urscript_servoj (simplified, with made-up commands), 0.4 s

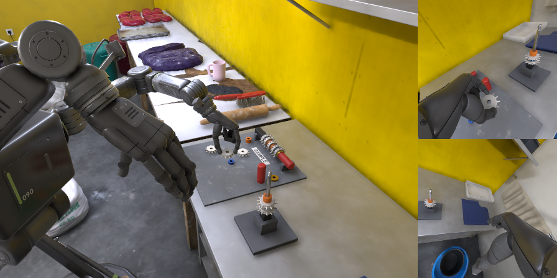R joints 131 24 -80 68 -95 98 -137, 551 -131 423, 0 0 -100, 100 0 0, 96, tips 15 -12 123, 21 106 124, 4 106 125, -13 107 122, -28 104 102. L joints 104 74 -91 104 78 -56 57, 543 347 140, 12 -36 -93, -96 -27 -2, 21, tips 16 -22 125, 15 -73 126, 7 -43 64, -10 -41 57, -22 -41 52. Torso joints 238. Base. Camera 750 -445 731, -27 79 -55, 95 30 -4
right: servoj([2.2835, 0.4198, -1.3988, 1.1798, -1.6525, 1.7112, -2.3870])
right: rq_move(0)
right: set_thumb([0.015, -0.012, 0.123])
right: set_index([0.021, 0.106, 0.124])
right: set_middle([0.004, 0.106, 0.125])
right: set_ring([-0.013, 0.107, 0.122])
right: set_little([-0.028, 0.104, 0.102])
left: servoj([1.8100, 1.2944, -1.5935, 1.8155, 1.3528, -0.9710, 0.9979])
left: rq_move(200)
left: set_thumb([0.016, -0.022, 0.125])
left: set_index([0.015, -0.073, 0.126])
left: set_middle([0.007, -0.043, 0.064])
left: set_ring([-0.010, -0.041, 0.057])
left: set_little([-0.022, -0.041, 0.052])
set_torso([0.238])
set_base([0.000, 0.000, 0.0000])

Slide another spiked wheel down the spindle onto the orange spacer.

right: servoj([2.2844, 0.4199, -1.3983, 1.1817, -1.6520, 1.7119, -2.3853])
left: servoj([1.8868, 1.0140, -1.5268, 1.6048, 1.3546, -1.1228, 1.0810])
left: rq_move(240)
left: set_thumb([0.016, -0.034, 0.123])
left: set_index([0.016, -0.062, 0.124])
left: set_middle([0.007, -0.044, 0.063])
left: set_little([-0.021, -0.041, 0.052])
set_base([0.000, 0.000, 0.0004])
